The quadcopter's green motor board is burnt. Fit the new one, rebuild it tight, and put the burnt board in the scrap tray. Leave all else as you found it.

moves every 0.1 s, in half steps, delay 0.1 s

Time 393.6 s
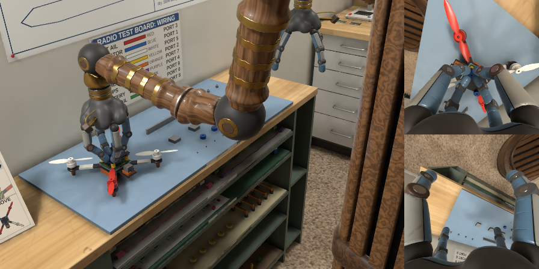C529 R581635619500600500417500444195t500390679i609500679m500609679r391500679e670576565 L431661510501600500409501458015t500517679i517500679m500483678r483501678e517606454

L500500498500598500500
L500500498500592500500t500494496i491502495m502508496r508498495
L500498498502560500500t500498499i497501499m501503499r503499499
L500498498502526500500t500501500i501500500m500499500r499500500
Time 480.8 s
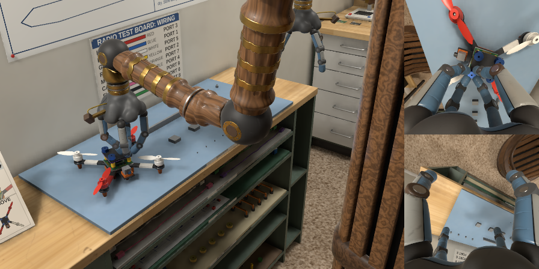C529 R581635619500600500417500444195t500390679i609500679m500609679r391500679e670576565 L441662517501600500400501509014t500517679i517500678m500483679r483500678e520607452

L498500496502564500500t500497498i497500498m500504498r503500498
L498498498500528502500t500501500i501500500m500499500r499500500
L498498498500508500500t500501500i501500500
Lt500502500i502501500m501499500r499500500
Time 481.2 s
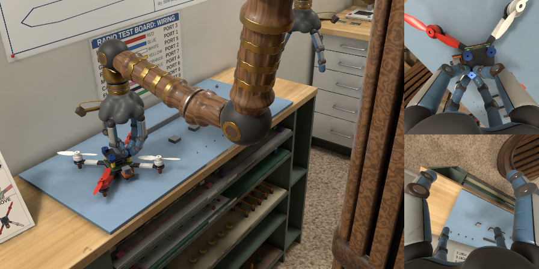C529 R581635619500600500417500444195t500390679i609500679m500609679r391500679e670576565 L441661517501600500408500538018t500519679i518500679m499482680r481500679e520607452

Lt500502500i503500500m501498500r498500500
Lt500505500i505500500m501495499r495500499
Lt500504500m501494499r495500500
Lm500496499r497500500
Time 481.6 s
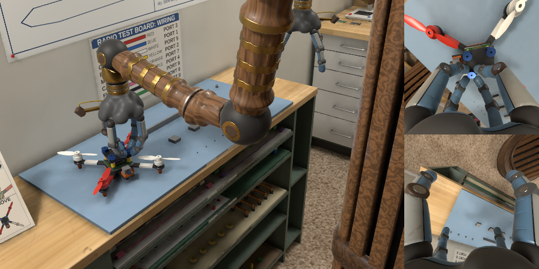C529 R581635619500600500417500444195t500390679i609500679m500609679r391500679e670576565 L441661517501600500408501538026t500523679i522500678m500478679r477500678e520607452

L500498496500484500500
L500498496500448500500
L500500498500418500500
L500500498500406500500
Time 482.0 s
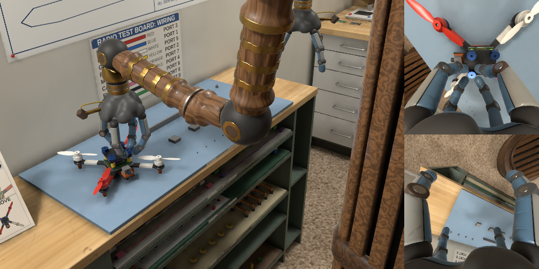C529 R581635619500600500417500444195t500390679i609500679m500609679r391500679e670576565 L441661517501600500401501513028t500524679i523500679m500476679r476500678e520607452

L500498498500406500500
L500498498500406500500e506496517
L498500496500404500500
L500500498500404500500
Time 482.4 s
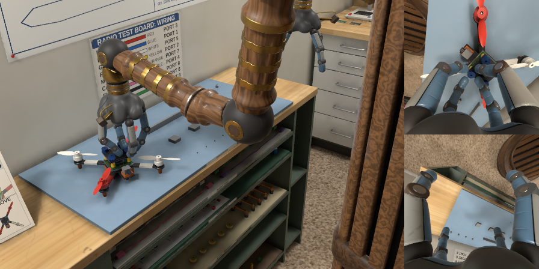C529 R581635619500600500417500444195t500390679i609500679m500609679r391500679e670576565 L441661517500600500417500444028t500524679i523500679m500476679r476500678e522607453

L500498498500408500500t500497500i498500500m500502500r502500500
L500498498500440498500t500495500i496500500m500505500r504500500
L498500498500474498500t500495500i496500500
Lt500495500i495500500m500505500r504500500
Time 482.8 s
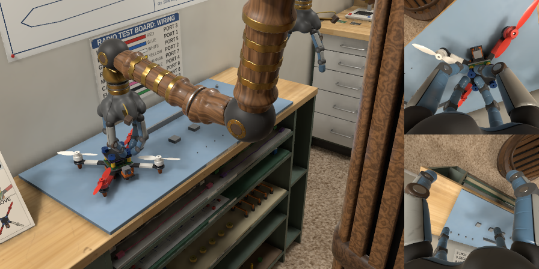C529 R581635619500600500417500444195t500390679i609500679m500609679r391500679e670576565 L441661517500600500459501409022t500520679i521500679m500478679r478500679e523607454

Lt500495500i495500500m500505500r504500500
L500498496t500500499i500501500m500505500r504500500
Lt500501499i501500499m500500499r505500500
Lt500498499i498500499m500502499r501500500
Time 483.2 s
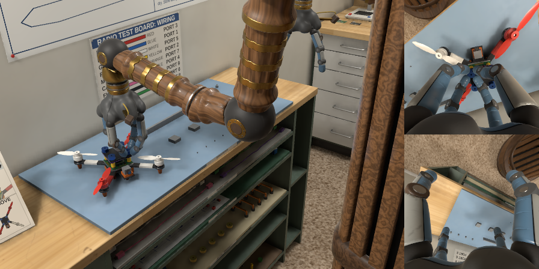C529 R581635619500600500417500444195t500390679i609500679m500609679r391500679e670576565 L441661517500600500460501408017t500518679i519500679m500481680r482500679e523606454

Lt500494498i493500497m500507496r504500497
L500500496500506500500t500492497i489500496m500511495r508500495
L500500498500542500500m500511495
L500500498500580500500e498500504
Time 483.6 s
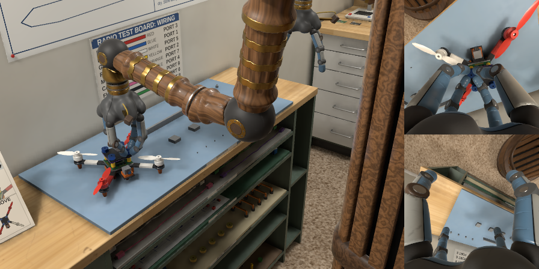C529 R581635619500600500417500444195t500390679i609500679m500609679r391500679e670576565 L441661517501600500448500415015t500517679i518499679m499482679r483501679e522607454

L502500498502596500500t500493497m501511495r509499496
L502500498502600500500i490501495m502512494r510499495
L502502498500598502500t500491495i489501494m503512493r511498494
L502502498500596500500t500490495i488502494m503513493r512497493
